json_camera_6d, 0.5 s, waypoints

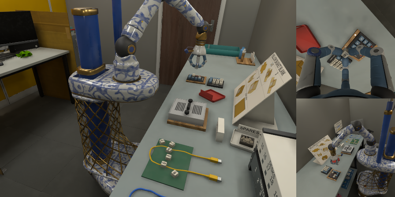R 318 -201 1232, -3 88 47, 23 -45 86, 18, tips 0 -17 133, 15 8 132, -15 8 133. Base. Camera 521, 2 -88 -48
{"arm": {"position": [0.318, -0.201, 1.232], "rotation": [-0.972, -0.133, 0.193, 0.232, -0.455, 0.860], "gripper": 0.018, "thumb": [0.000, -0.017, 0.133], "index": [0.015, 0.008, 0.132], "middle": [-0.015, 0.008, 0.133]}, "base": [0.000, 0.000, 0.000]}

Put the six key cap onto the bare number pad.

{"arm": {"position": [0.346, -0.171, 1.325], "rotation": [-0.998, -0.046, 0.041, 0.058, -0.475, 0.878], "gripper": 0.004, "thumb": [0.000, -0.015, 0.131], "index": [0.012, 0.007, 0.131], "middle": [-0.011, 0.007, 0.131]}, "base": [0.000, 0.000, 0.000]}
